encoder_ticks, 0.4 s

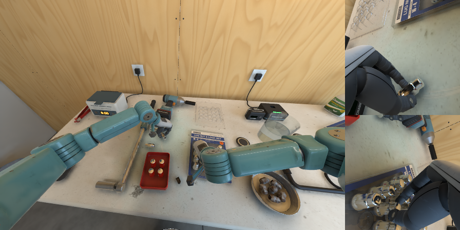R joints 88 29 -106 127 26 -93 78, 451 -101 50, 13 -31 -94, 94 34 2, 5, tips 16 32 124, 16 59 125, 6 45 63. L joints 66 28 -63 88 54 -67 -2, 571 101 21, -3 17 -98, -62 77 15, 5, tips 16 -32 124, 16 -61 124, 6 -43 72. Torso joints 215. Base. Head 6 43. Camera 190 9 534, 73 8 -68, 11 -99 0
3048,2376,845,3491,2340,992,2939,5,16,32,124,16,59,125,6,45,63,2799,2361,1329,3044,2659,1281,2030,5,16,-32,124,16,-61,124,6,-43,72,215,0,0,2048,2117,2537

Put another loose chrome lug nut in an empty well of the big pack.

3066,2375,844,3500,2356,991,2946,10,16,28,124,16,63,126,6,44,63,2822,2358,1377,3014,2777,1225,2031,0,17,-47,119,18,-49,120,6,-43,68,215,0,0,2048,2118,2537
